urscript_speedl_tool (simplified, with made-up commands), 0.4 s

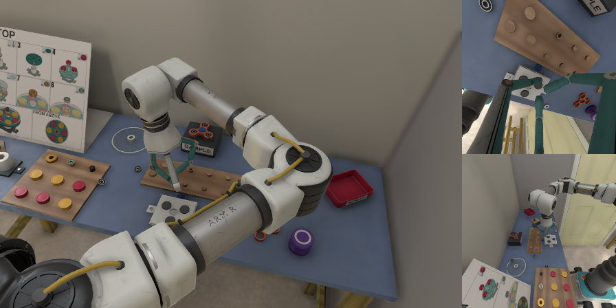R -81 713 592, 20 98 -4, 96 -21 -20, 9, tips 0 2 199, 13 9 147, -13 8 147. Base. Camera 1573, 6 70 71, 100 -8 0

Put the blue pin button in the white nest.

speedl(in_tool([0.017, 0.012, 0.036, 0.00, 0.01, -0.03]), a=5)
rq_move(243)
set_thumb([0.000, -0.003, 0.001])
set_index([0.001, -0.003, -0.003])
set_middle([-0.002, 0.000, -0.004])
set_base([0.000, 0.000, 0.000])
